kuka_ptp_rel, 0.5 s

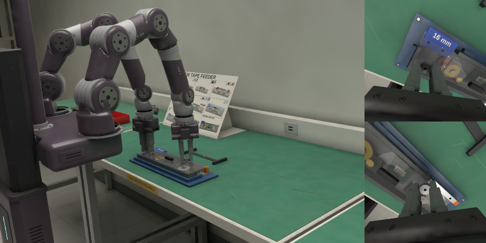R joints -6 23 39 100 0 18 131, 394 -155 54, 0 0 -100, 81 -58 0, 20. L joints -27 24 37 103 0 17 -135, 357 41 53, -1 0 -100, 31 -95 -1, 21. Torso joints 732. Base. Camera -441 -1244 527, 59 77 -24, 78 -62 -6

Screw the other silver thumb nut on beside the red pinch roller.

R: PTP_REL {A1 -0.02, A2 0.08, A3 -0.06, A4 -0.03, A5 0.01, A6 0.01, A7 14.16}
R: GRIP(35.3)
L: PTP_REL {A1 -0.17, A2 0.02, A3 0.11, A4 -0.15, A5 -0.47, A6 0.06, A7 -10.50}
L: GRIP(35.8)
